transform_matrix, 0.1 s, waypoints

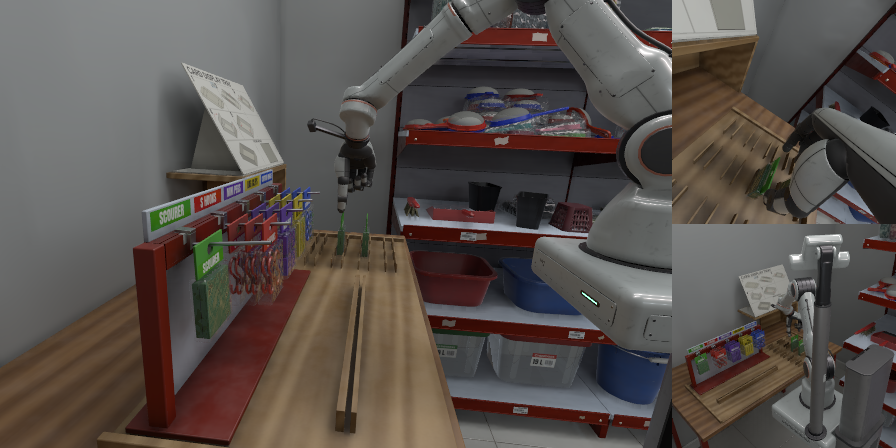R 599 -404 163, 6 1 -100, 1 -100 -1, 49, tips 21 18 177, 21 114 178, 9 62 105, -14 57 94, -30 55 85. Base. Camera 518 644 356, 9 -97 -24, -99 -10 4
matrix: 0.998 0.008 0.062 0.599 0.007 -1.000 0.006 -0.404 0.062 -0.006 -0.998 0.163; gripper: 0.049; thumb: 0.021 0.018 0.177; index: 0.021 0.114 0.178; middle: 0.009 0.062 0.105; ring: -0.014 0.057 0.094; little: -0.030 0.055 0.085
base: 0.000 0.000 0.000

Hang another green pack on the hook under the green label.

matrix: 0.998 0.010 0.064 0.599 0.009 -1.000 0.006 -0.404 0.064 -0.005 -0.998 0.148
